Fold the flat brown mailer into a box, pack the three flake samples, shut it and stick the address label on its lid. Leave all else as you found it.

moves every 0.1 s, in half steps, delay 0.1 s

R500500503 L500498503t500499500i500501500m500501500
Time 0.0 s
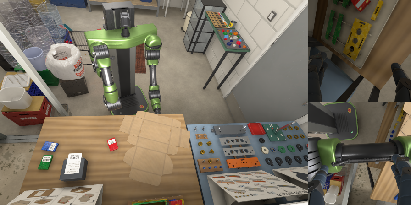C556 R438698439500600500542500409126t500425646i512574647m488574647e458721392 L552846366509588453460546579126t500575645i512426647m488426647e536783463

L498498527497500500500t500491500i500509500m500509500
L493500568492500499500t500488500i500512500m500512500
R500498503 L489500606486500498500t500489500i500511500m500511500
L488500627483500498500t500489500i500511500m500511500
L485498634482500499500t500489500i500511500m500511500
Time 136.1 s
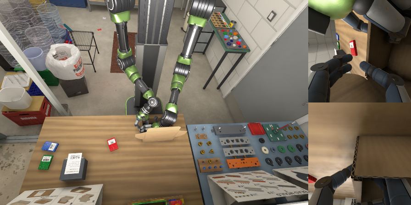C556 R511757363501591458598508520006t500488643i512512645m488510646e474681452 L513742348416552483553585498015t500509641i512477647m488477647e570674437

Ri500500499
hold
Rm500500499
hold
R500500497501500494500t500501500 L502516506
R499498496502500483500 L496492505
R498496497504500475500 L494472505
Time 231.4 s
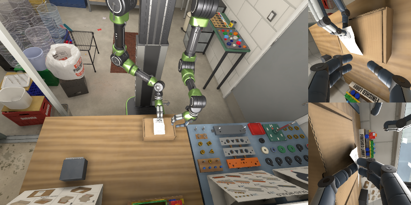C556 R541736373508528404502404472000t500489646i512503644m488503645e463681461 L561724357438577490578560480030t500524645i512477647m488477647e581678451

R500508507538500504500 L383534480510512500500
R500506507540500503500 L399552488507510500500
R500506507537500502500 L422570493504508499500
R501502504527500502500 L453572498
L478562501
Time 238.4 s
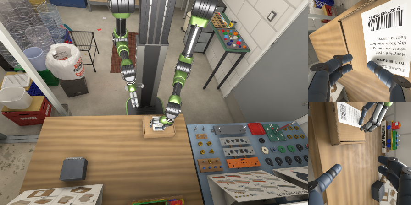C556 R496717389526566430508426433074t500453646i512545647m488545647e460670499 L531738360438578498577561480032t500526646i512477647m488477647e574678449

L495508566t500498500
L498526544
L499528518
L501516504
L501496502
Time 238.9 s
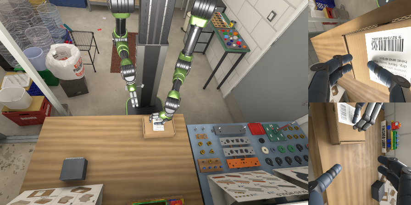C556 R496717389526566429508426434074t500453646i512545647m488545647e460670499 L530740369437578497577561480028t500522645i512477647m488477647e576679456

L504478502
L539474506t500504501
L577482510t500502500
L578506511t500501500
L552526509
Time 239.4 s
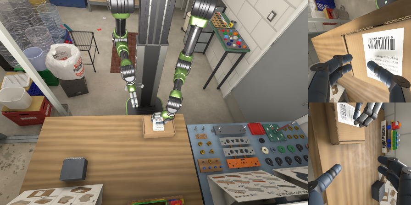C556 R496717389526566430508426433074t500453646i512545647m488545647e460670499 L535737369437578498577561480030t500525646i512477647m488477647e577680458

L521528504t500499500
L506516501
L500494503
L495476504t500504501
L477474520t500504501
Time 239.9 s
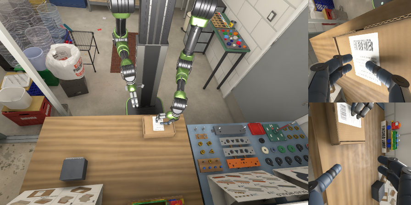C556 R496717389526566430508426433074t500453646i512545647m488545647e460670499 L542739370437578498577561480028t500522645i512477647m488477647e578680460

L456482535t500502500
L458508537
L472526523t500499500
L490528510t500499500
L497516502
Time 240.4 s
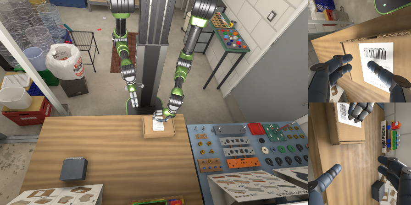C556 R496717389526566429508426433074t500453646i512545647m488545647e460670499 L536739375438578498577561480030t500524645i512477647m488477647e578681463

L500494503
L501476504t500504501
L517474522
L535482544
L535506544t500500501
